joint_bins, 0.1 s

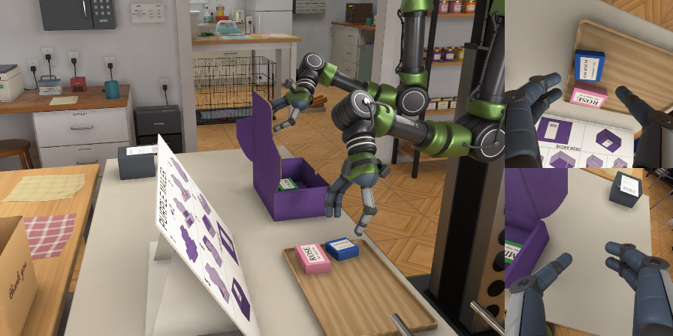R joints 20 -11 125 49 -96 39, 509 -240 161, 79 8 -61, 31 -91 27, 44, tips 0 -32 146, 12 30 147, -12 30 147. L joints 1 0 111 -43 -102 -87, 491 309 89, 23 5 -97, -21 98 0, 73, tips 0 45 145, 12 -45 147, -12 -45 147. Torso joints 612. Base. Camera 876 1119 545, -20 -91 -36, -98 22 -1

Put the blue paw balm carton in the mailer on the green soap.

128 128 128 128 128 128 90 128 128 128 128 128 128 128 128 128 129 127 118 130 136 135 145 128 126 128 128 128 128 128 129 128 128 128 128 128
